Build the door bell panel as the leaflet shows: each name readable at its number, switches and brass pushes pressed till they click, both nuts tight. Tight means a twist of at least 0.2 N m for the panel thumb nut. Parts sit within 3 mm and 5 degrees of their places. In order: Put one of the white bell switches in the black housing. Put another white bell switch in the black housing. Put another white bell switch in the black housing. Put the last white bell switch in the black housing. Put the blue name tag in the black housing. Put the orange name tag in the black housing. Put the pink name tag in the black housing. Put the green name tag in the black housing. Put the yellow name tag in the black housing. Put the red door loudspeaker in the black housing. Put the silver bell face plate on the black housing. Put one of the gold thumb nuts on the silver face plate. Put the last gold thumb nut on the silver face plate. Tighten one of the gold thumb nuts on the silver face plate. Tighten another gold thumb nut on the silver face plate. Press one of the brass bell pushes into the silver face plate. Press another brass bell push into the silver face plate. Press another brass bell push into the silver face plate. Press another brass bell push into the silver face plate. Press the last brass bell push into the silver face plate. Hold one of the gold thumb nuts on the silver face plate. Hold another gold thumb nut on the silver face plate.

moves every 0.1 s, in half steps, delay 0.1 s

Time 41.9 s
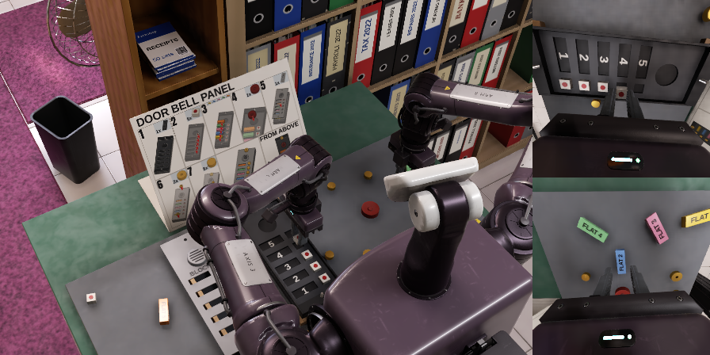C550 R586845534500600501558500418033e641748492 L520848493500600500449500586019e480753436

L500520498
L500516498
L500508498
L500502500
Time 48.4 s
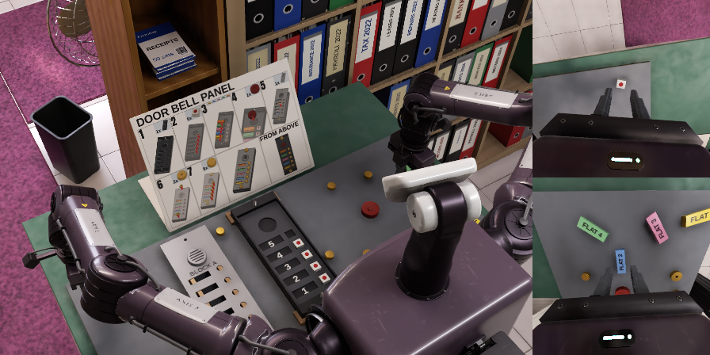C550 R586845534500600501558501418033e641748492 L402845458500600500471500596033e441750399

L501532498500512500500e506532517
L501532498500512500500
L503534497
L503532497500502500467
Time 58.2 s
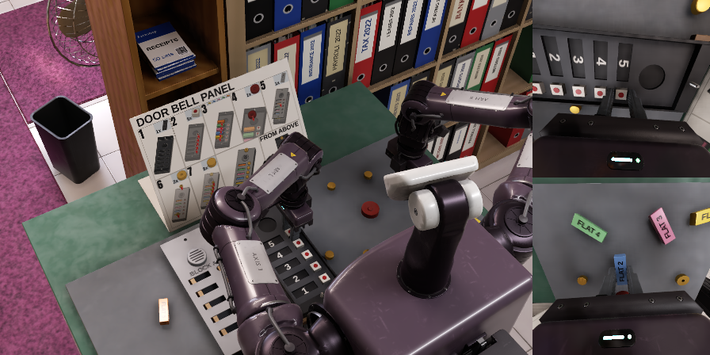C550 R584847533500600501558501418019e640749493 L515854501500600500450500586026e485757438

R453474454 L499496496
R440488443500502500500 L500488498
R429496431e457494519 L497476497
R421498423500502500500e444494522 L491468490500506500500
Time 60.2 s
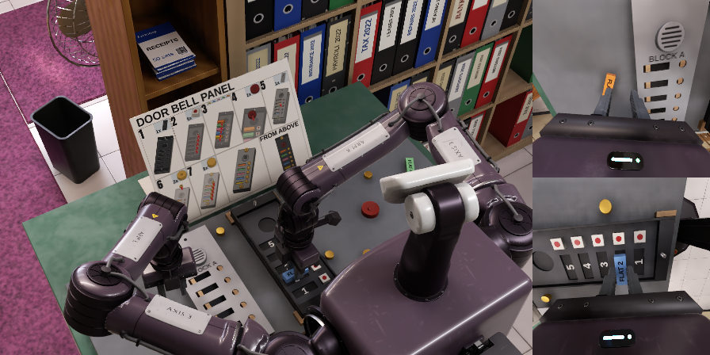C550 R517849470500600501551500414019e578750497 L447846452500600500598500521033e438741386

L479498483500520500500e494510483
L489498490500508500500e500502498
Le501502504
hold
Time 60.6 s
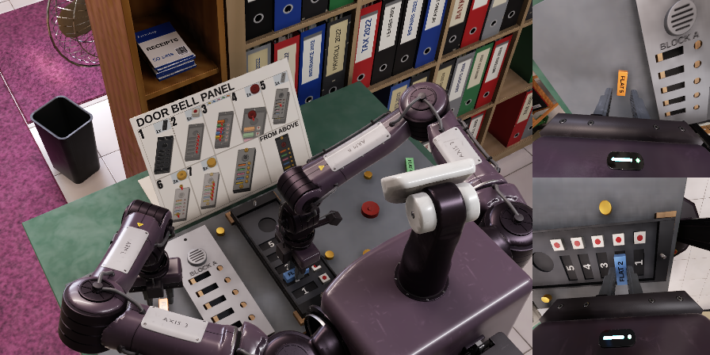C550 R517849470500600501551500414019e579750497 L443845450500600501599500512033e437742383

hold
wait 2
R504500499 L506498500
R506500500 L507498502
hold
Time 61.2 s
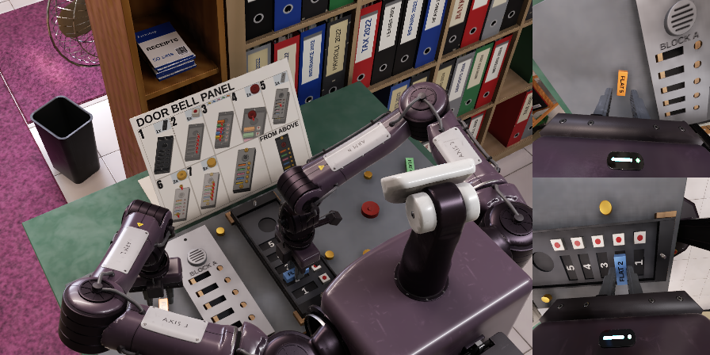C550 R517849470500600501551500414019e579750497 L444845450500600501599500512033e437742383

hold
L504498499
hold
hold
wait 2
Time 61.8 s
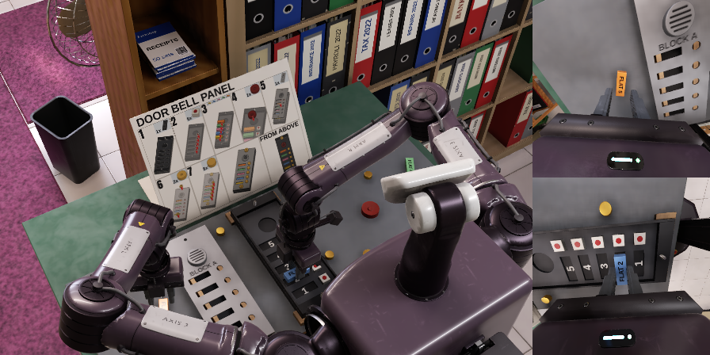C550 R517849470500600501551500414019e579750497 L444845450500600501599500512033e437742383

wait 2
R502506500500502500500 L502510500
R502514500 L502522500
R502516500 L502530500
R502514501 L502532500
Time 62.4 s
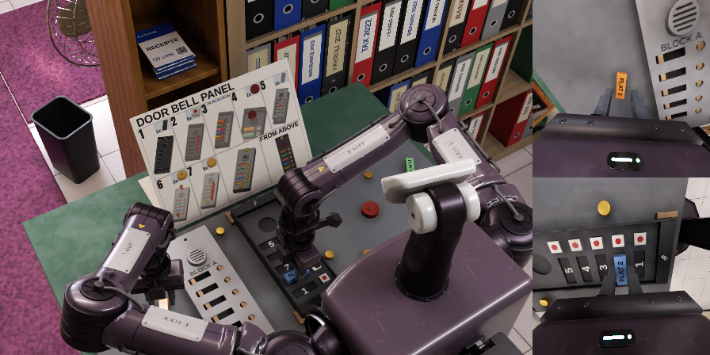C550 R517851470500600500550500413019e578751497 L444850450500600500599500512033e437744385

R504508501 L502532500
R505502503 L503532497500500500467
R502502501 L504520499
R498502500 L502510500
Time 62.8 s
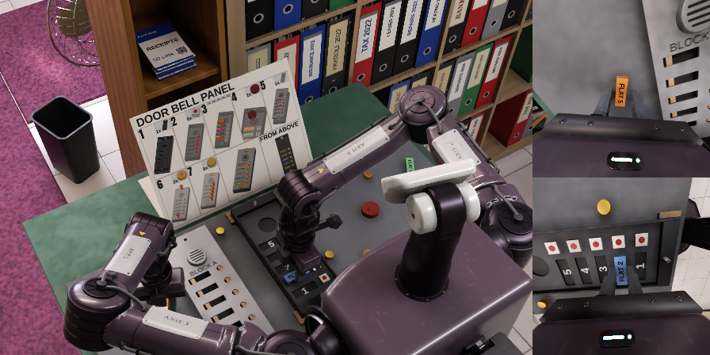C550 R517852470500600500550500414019e578752497 L444857450501600500599499512032e437748387

R499500496
R503498495
R505500497
R508500500
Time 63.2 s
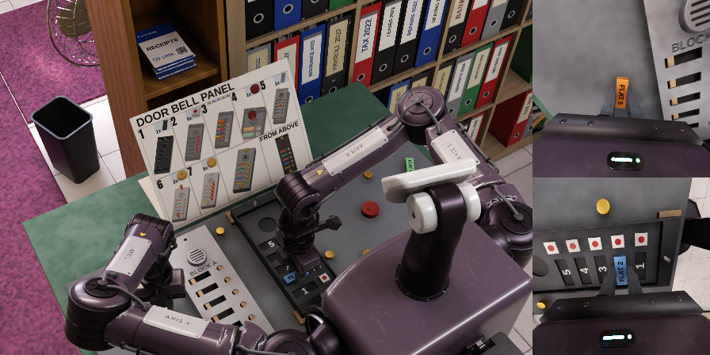C550 R517853470500600501550501413019e578752497 L444857450500600500599499512019e437748387

R507500502
R505500503
R502504501
R502506500
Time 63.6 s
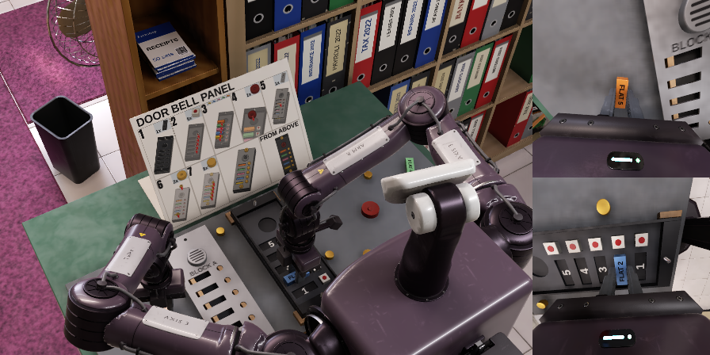C550 R517853470500600500550500413019e578752497 L444857450501600500599499512019e437748387

hold
hold
R504500499500500500510 L504482499
R504498499500500500507 L504462501
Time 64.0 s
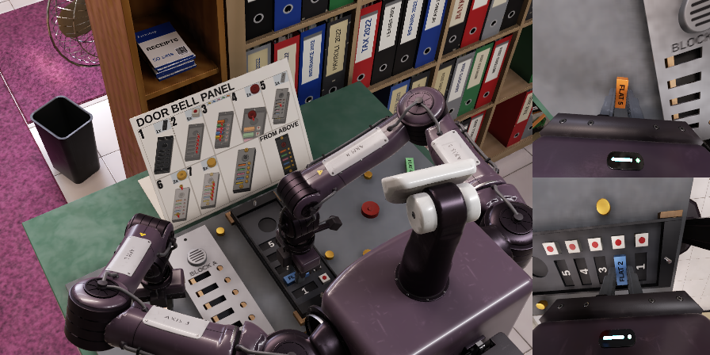C550 R517853470500600501550500413019e578753497 L444856450500600500599500512019e437747386

L510448506500494500500
L519448510498484500500
L534458522498470500500
L550472533500456500500
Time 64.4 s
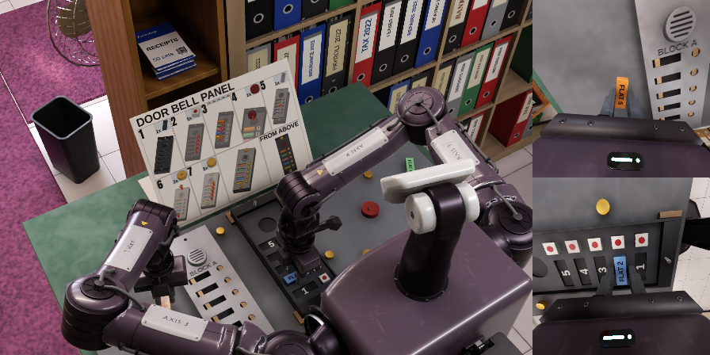C550 R518853470500600501550500413026e578752497 L447846453500600500597500525019e437744387

L565486546500444500500
R502496500 L573496554500434500500e523512566
R502488500 L581500558500426502500e532512577
R504478501 L585498559500420500500
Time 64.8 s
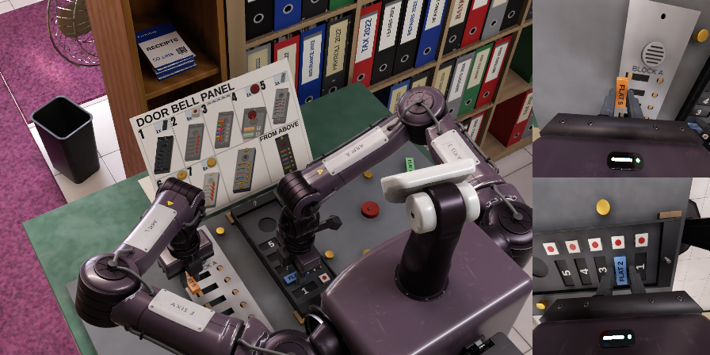C550 R517852470500600501550500413026e578752497 L463844464500600500574500568019e442746400

R512470505 L587496561500420500500e542518576
R521468509500496500507 L587498561500420500500e551508578
R538476521500492500500 L587500561500420500500e558502576
R558486533500490500500 L585498561502420500500e563500571
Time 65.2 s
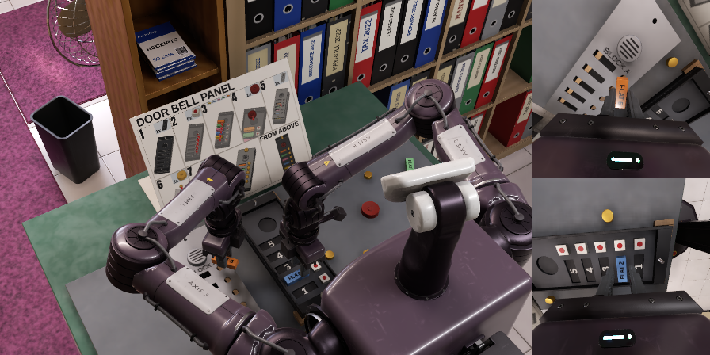C550 R522846473500600501553500415027e584748499 L482844478500600500521500598019e453748416

R575492543498486500500 L581498558500422500500e568504567
R587496550500482500500 L575502553500428500500e568506559
R595498557500482500500e602490505 L567510545500438500500
R597498558500482500500e604488497 L552512536502448501500
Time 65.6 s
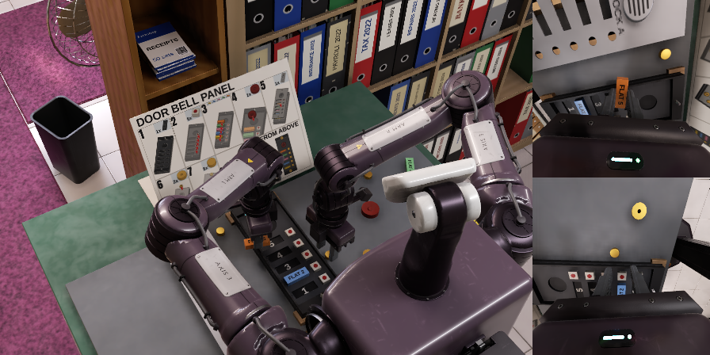C550 R541845485500600500563500422033e605745501 L498845491500600500467501594019e467749429

R597498558500480500500e604492488 L534516522502464500500e542514527
R599500556501480498500e602500481 L519516512502480500500e530506521
R597498558502480500500e598500473 L507506504502492500500
R597498558500480500500 L501502498500498500500
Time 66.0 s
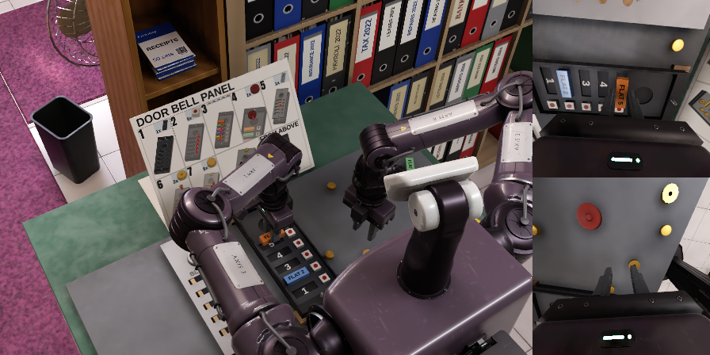C550 R563845498499600500574501433033e630744497 L504848495500600500450500587019e473751433

R597498558500480498500
R597498558501480498500
R598498560502480500500
R597498558500482500500
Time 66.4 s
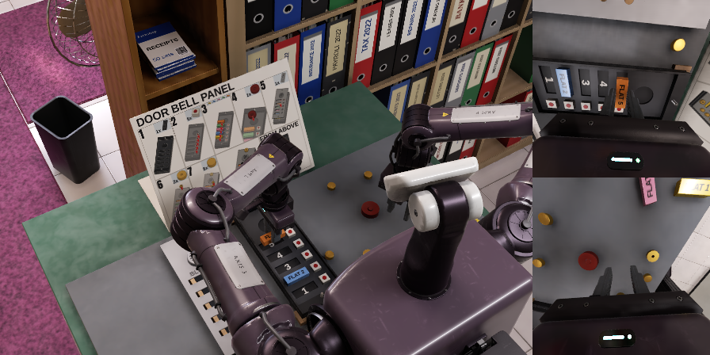C550 R585845512500600500583500445033e649748487 L504848495500600500450500586019e473751433

R594498555500482500500
R587498552502482500500
R575498543501484498500
R560498534501488498500
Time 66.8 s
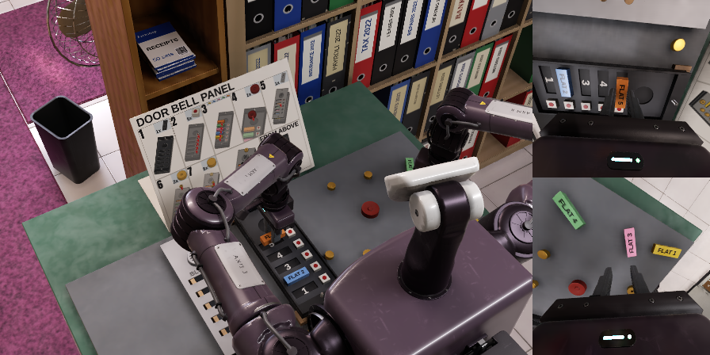C550 R604845524500600500590500456033e658752479 L504848495500600500450500586019e473751433

R541498523502492500500
R524498513502494500500
R509496504
hold
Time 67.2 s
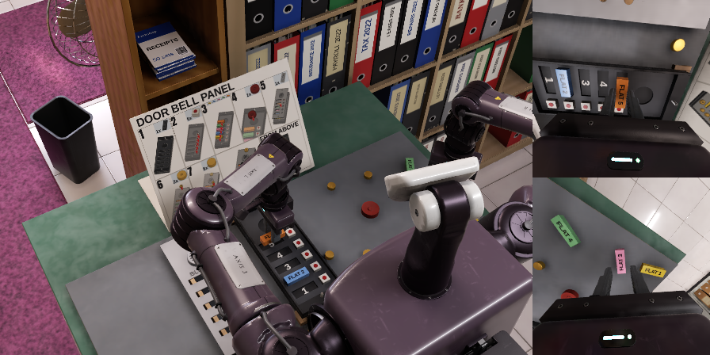C550 R611845528500600501592501460033e660752477 L504848495500600500450500586019e473751433

R500498498
hold
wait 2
R499498494 L499498494
R497496495 L497500495
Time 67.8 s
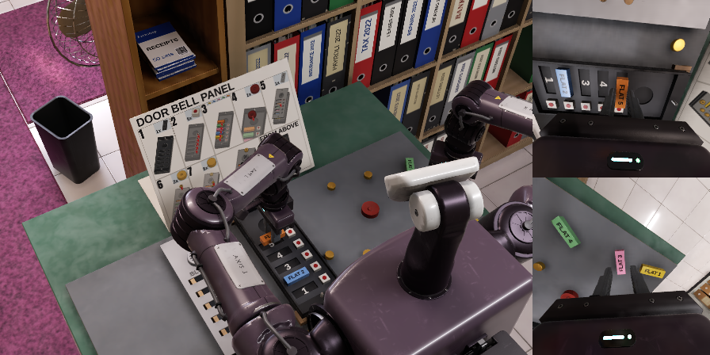C550 R611845528500600501592500460033e660752477 L504848495500600500450500586019e473751432

R497496495
hold
L499498496
hold
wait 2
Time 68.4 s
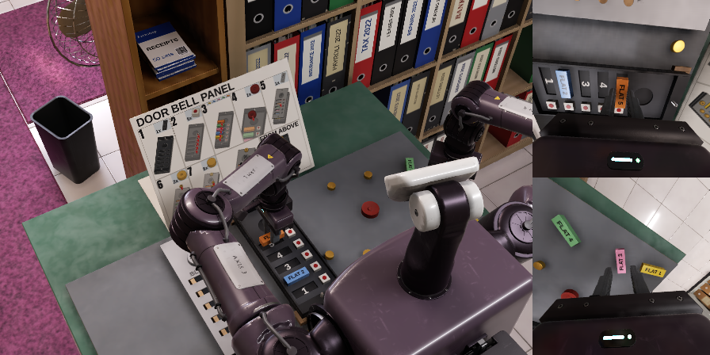C550 R610845527500600501592500460033e660752477 L504848494500600500450500586019e473751432

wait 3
R500510498 L499508494
R500522498 L499516494500498500500
R500530498 L497518495
R500534498 L499514496
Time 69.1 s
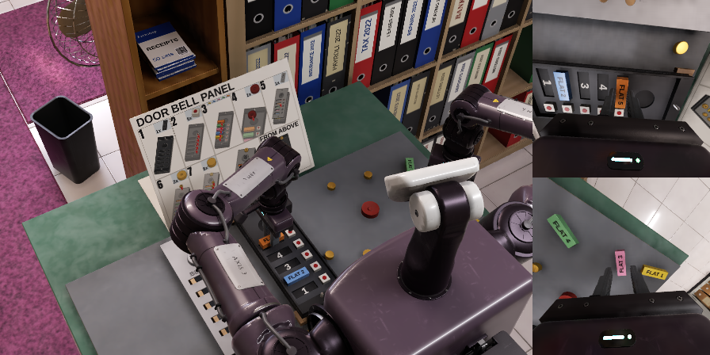C550 R610851528500600500592500460033e659753478 L503852494500600500449500586019e473753432

R500534498500502500500 L500508500
R499530496500502500467e489508513
R499520496e490508511 L498502499
R498510500e494502510 L495502497
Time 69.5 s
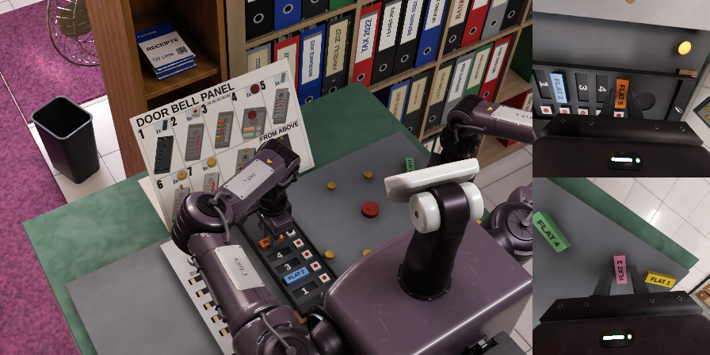C550 R610857527500600500591500460033e657754480 L503852494500600500449500586019e473754433

R498502500e494502508 L497502495
L498500492
L502498493
L503498495
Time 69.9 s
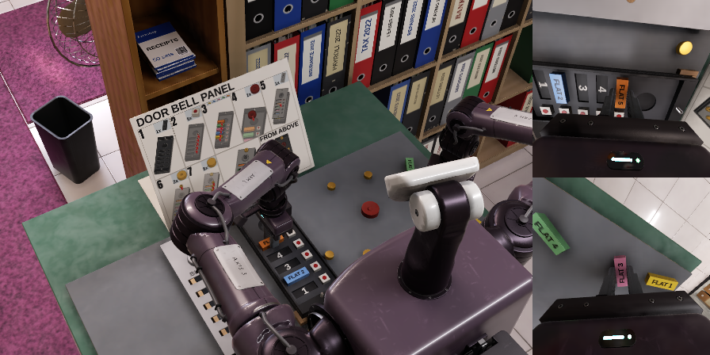C550 R610857528500600500591500460019e657754480 L503853494500600500449500586019e472754432

L504498499
L500500500
L498502499
L497506497
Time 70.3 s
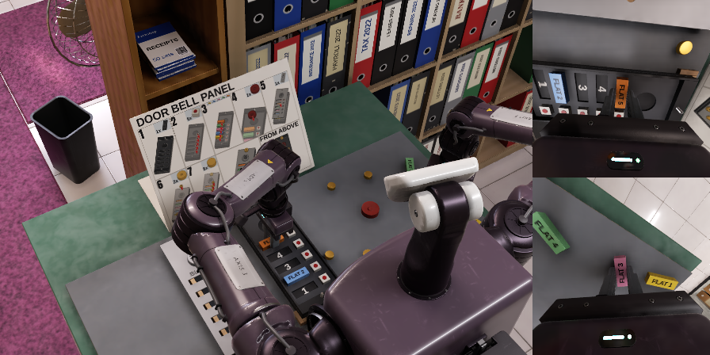C550 R610857528500600500591500460019e657754480 L503853494500600500449500586019e473754433

hold
hold
R499480496 L499500496500500500510
R497460497 L499498496500500500507
R490450492
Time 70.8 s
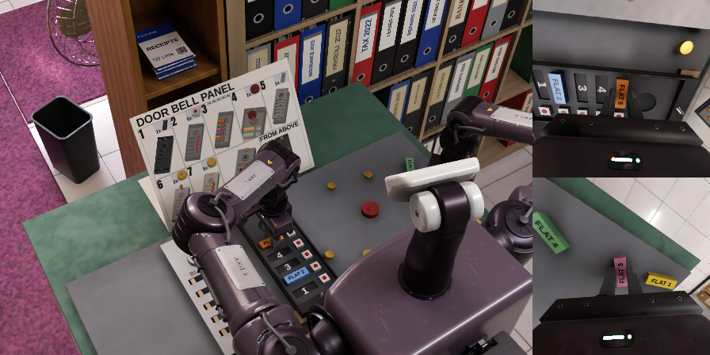C550 R610854528500600501591500460019e658754479 L503853494500600500449500586019e473754433

R480448486500504500500
R463458476500508500500
R442472467500510500500
R423486457500514498500
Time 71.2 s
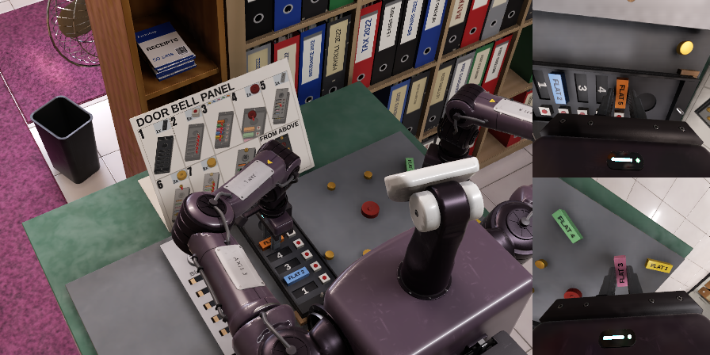C550 R604845524500600501590501456019e657753480 L503853494500600500449500586026e473754433

R410494453498516500500 L500496498
R402498448498518500500e443484545 L500482498
R400500445500518500500e432484548 L499468496
R397498443500518500500e423488548 L490458492e491474496
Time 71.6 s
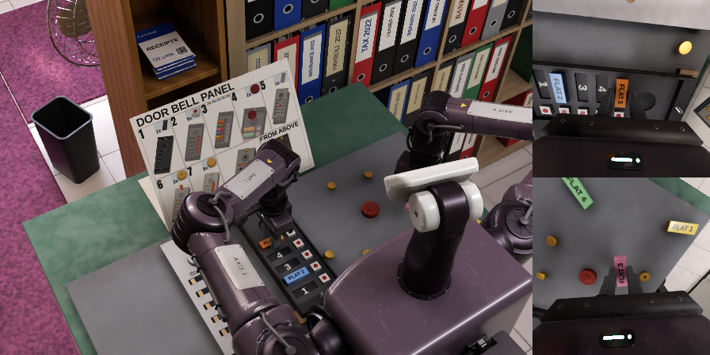C550 R580844513500600501582500443019e645750489 L503850494500600500449500586026e472753432

R397498443500520500500e415492546 L477456489502500500534e485470491
R395498444500520502500e407494542 L459466485
R395498444500520502500e402500535 L437478481
R395498444500520500500e396502530 L418488477
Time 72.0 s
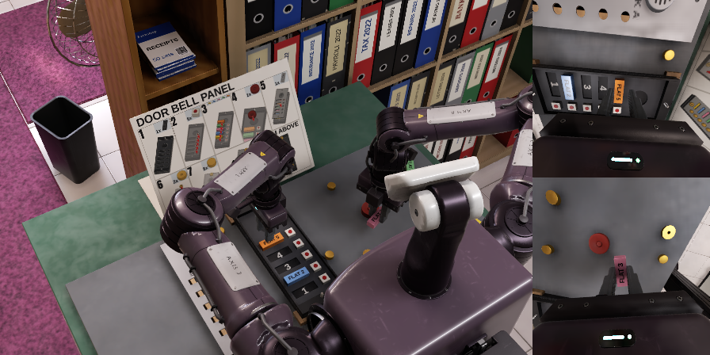C550 R560844502500600501574500433019e626748498 L496843492500600501449499586034e466747428

R397498443500520500500e394504522 L404496472
R398498445500520500500e387498512 L400500470
R400498445500518500500e385486502 L402498469
R402498446500518502500e389490493 L413496474
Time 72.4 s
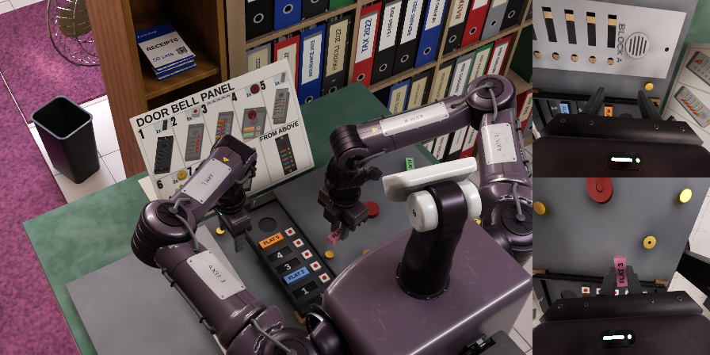C550 R537844491501600500563500423019e601747501 L475842487500600501449499586060e455745418

R409502451500518502500e393490484 L431498478
R423510457500514502500e411494481 L455500485
R438514468500512502500 L473500492
R459516477498508500500 L489498497498500500500
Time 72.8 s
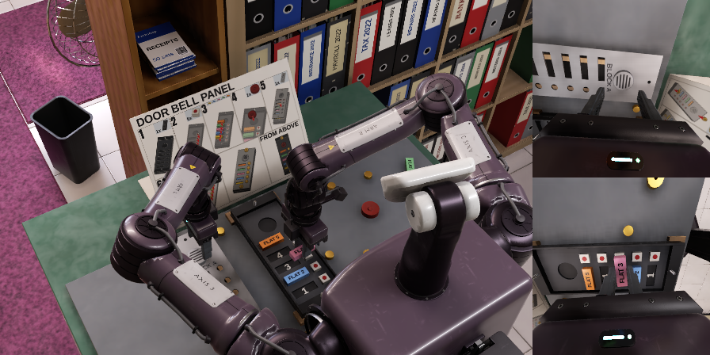C550 R517846480500600501553501416019e581747498 L461842483500600501449499586060e451745414

R476514487500504500500
R492510494500502502500
hold
hold
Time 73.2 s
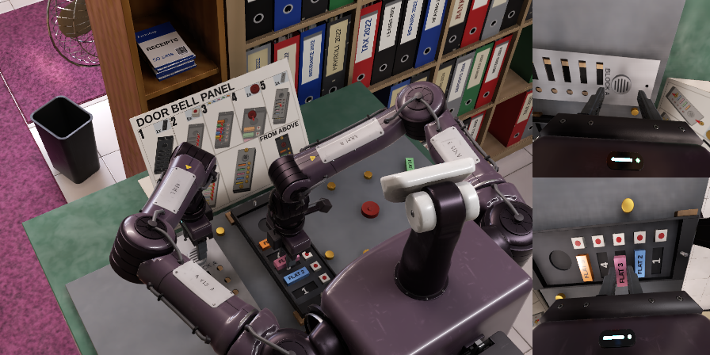C550 R512849478500600500551500414019e577749497 L460842483500600500449500586060e452745414

hold
hold
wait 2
R504498501 L504498499
hold
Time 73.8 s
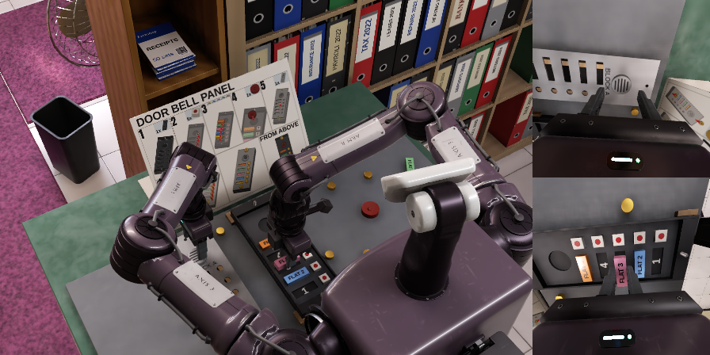C550 R513849478500600500551500414019e578749497 L460842483500600500449500586060e452745414

hold
hold
hold
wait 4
R502510500
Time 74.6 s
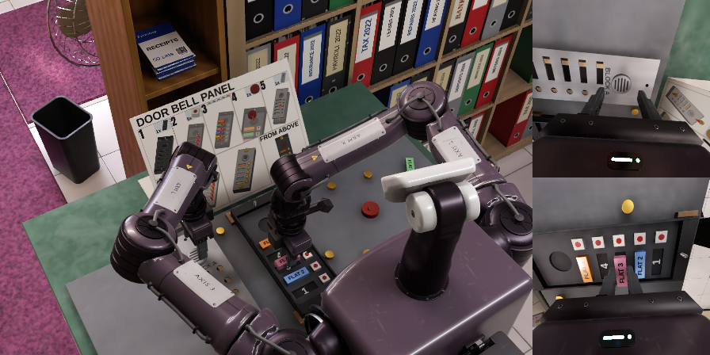C550 R513848478500600500551500414019e578749497 L460842483500600500449500586060e452745415

R504520499
R504520499
R502514500
R502506501
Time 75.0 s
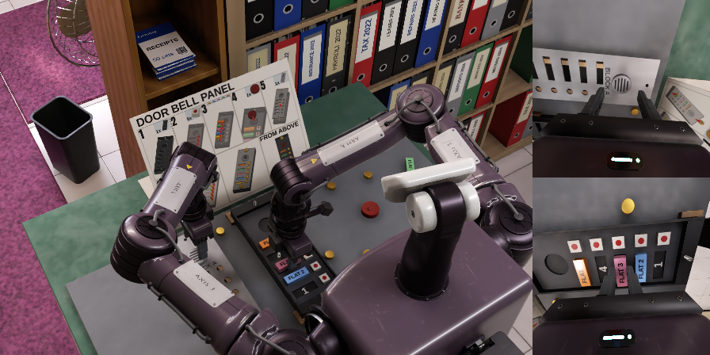C550 R513852479500600500551500414019e577751497 L460842483500600500449500586060e452745414

R502502501
R500502500
R498502499
R499502496 L502500500
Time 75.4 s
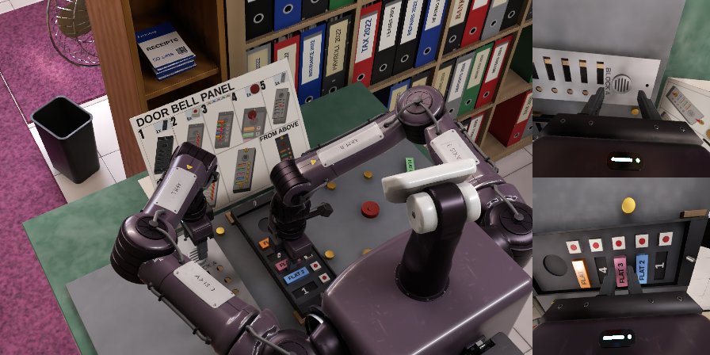C550 R513853479500600500551500414019e577751497 L460842483500600500449500586060e452745415

R500502494
R505502495
R508500498
R506498500
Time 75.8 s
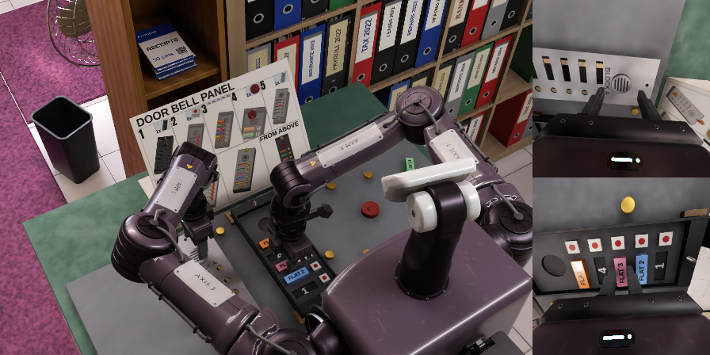C550 R513853478500600500550501414019e577752497 L460842483500600500449500586060e452745415

R502498501
R502502501
R502506500
R501504498
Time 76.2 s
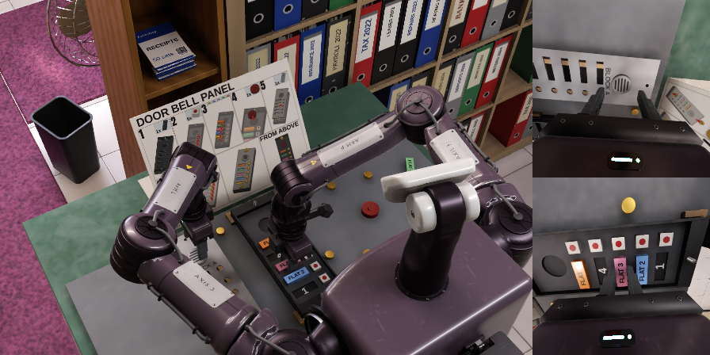C550 R513854478500600500551500414019e577752497 L460842483500600500449500586060e452745414

hold
hold
R501500498500500500510
R501498498500500500507
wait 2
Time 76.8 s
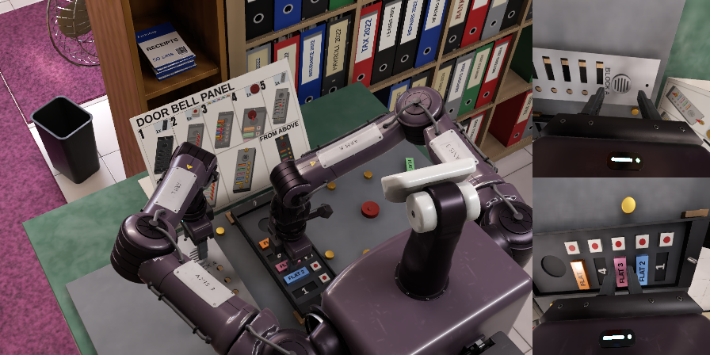C550 R513854478500600500551500414023e577752497 L460842483500600500449500586060e452745415

hold
R502498500
hold
R502496500
R502486500
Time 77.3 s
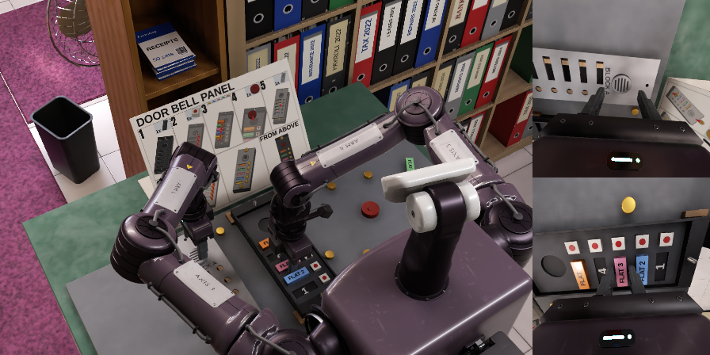C550 R513853479500600500551500414026e577752497 L460842483500600500449500586060e452745414

R504476499500502500500
R509470504500506500500
R518468514500512500507
R534474529500524500500e538484511
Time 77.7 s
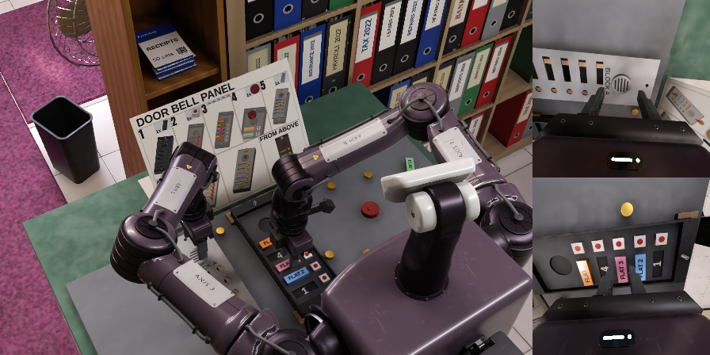C550 R515848480500600500546500411026e580749498 L460842483500600500449500586060e452745414

R548482544500536500500e551490514
R564490558500546500500e568498516
R575498570500556500500e580506515
R583500576500562500500e585508510
